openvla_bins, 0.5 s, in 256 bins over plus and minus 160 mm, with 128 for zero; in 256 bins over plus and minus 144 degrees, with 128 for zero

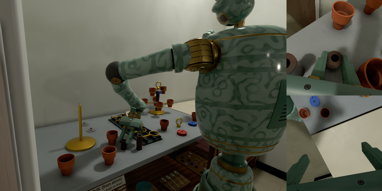R 466 -220 1181, -4 98 20, -49 -20 85, 110. L -92 219 761, -31 76 -57, -93 -12 34, 28. Base. Camera 408, 4 -98 -20

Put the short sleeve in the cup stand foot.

128 128 128 128 128 128 255 120 100 124 128 135 129 0 128 128 128
